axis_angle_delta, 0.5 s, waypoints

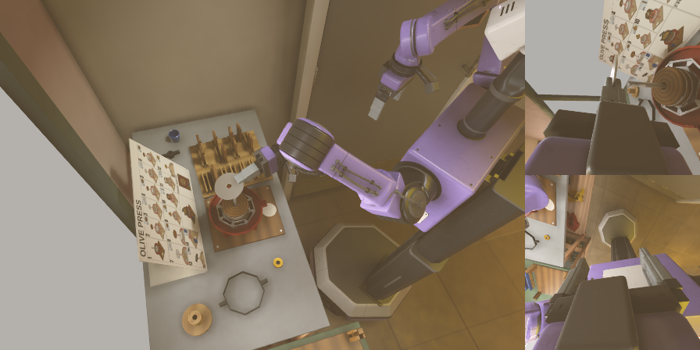R 259 40 432, 0 0 -100, 0 -100 0, 94. L 450 420 250, 21 96 -17, -4 -16 -99, 3. Base. Camera 69 732 1085, 35 -38 -86, -71 -70 2

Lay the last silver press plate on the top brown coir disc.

right position: 0.0 0.0 0.0
left position: -0.9 -0.8 -4.9; rotation: 0.93 -0.32 0.20 2.8; gripper: 0.0
base: 0.0 0.0 0.0
